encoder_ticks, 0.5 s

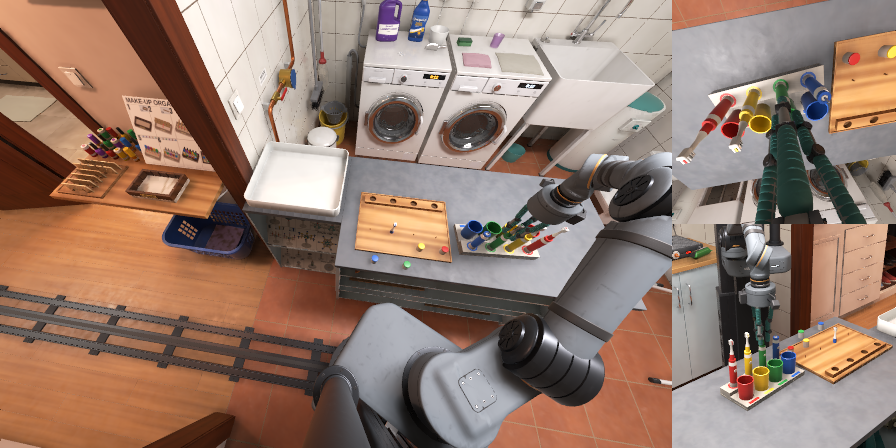R joints 32 -32 47 81 -16 61 104, 635 -83 158, 0 0 -100, -86 51 0, 24. Torso joints 822. Base. Camera -5 207 839, 41 29 -87, 57 -82 0
2413,1683,2585,2964,1864,2739,3230,24,822,0,0,2048

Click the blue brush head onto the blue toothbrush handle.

2378,1717,2497,2920,1807,2903,3175,24,822,0,0,2048
